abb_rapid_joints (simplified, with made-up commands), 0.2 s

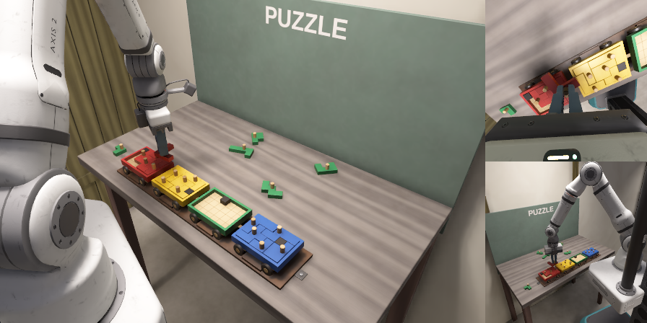R joints -51 31 120 -1 30 60, 346 346 95, 0 -1 -100, -16 -99 1, 8. Torso joints 434. Base. Camera 115 -399 589, 43 69 -58, 84 -55 -3
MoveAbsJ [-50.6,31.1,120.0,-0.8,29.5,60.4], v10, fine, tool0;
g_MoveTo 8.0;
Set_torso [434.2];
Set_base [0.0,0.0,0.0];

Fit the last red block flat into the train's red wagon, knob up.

MoveAbsJ [-58.6,32.3,117.5,0.1,30.5,72.0], v400, fine, tool0;
g_MoveTo 0.0;
Set_base [-0.1,0.0,0.0];
